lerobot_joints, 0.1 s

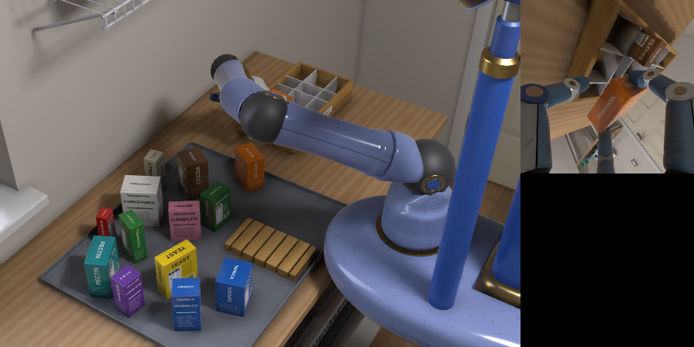R joints -38 67 -71 95 31 47 65, 548 -203 122, -4 -63 -78, -6 -78 63, 58, tips 0 -33 145, 35 16 146, -36 16 146. Torso joints 573. Base. Camera -266 1177 1273, 39 -65 -65, -85 -52 1
{"j1.pos": -37.9, "j2.pos": 67.4, "j3.pos": -71.1, "j4.pos": 94.9, "j5.pos": 31.1, "j6.pos": 46.9, "j7.pos": 64.9, "grip.pos": 41, "thumb_x.pos": 0.0, "thumb_y.pos": -32.8, "thumb_z.pos": 144.9, "index_x.pos": 35.3, "index_y.pos": 16.4, "index_z.pos": 145.9, "middle_x.pos": -35.9, "middle_y.pos": 16.0, "middle_z.pos": 145.8, "t1.pos": 573.1, "forward.pos": 0.0, "left.pos": 0.0, "turn_left.pos": 0.0}

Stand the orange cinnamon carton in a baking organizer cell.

{"j1.pos": -38.6, "j2.pos": 59.2, "j3.pos": -69.1, "j4.pos": 100.4, "j5.pos": 32.8, "j6.pos": 47.4, "j7.pos": 60.1, "grip.pos": 31, "thumb_x.pos": 0.0, "thumb_y.pos": -32.9, "thumb_z.pos": 144.7, "index_x.pos": 25.2, "index_y.pos": 14.9, "index_z.pos": 143.9, "middle_x.pos": -25.3, "middle_y.pos": 14.2, "middle_z.pos": 143.8, "t1.pos": 573.1, "forward.pos": 0.1, "left.pos": 0.2, "turn_left.pos": 0.0}
